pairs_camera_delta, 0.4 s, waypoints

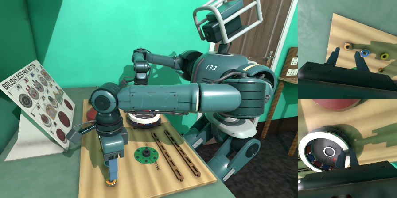R -44 42 885, -4 92 38, -30 -38 88, 14. L -105 190 476, -4 93 37, -39 -36 85, 48. Base. Camera 431, 5 -92 -38

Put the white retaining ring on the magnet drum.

R: position x=+0 y=+7 z=+3 rotation rx=-0.2 ry=-0.6 rz=+0.3 grip=-13 | L: position x=+0 y=+0 z=+0 | base forward=+0 left=+0 turn_left=+0.0
